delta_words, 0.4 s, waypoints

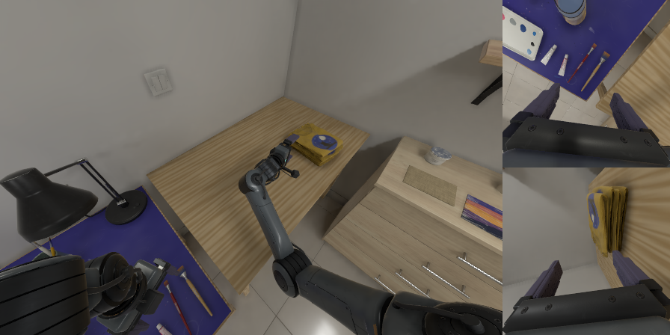R 179 505 542, 60 18 78, -11 98 -14, 94. L -216 487 22, 0 100 0, 36 0 93, 94. Base. Head -30 50. Camera 677, 0 77 64, 100 0 0

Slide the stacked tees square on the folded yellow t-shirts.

R left 11 up 25 near 21 tipnear 2 ccw 4 tipleft 1 L away 1 ccw 1 B500500500
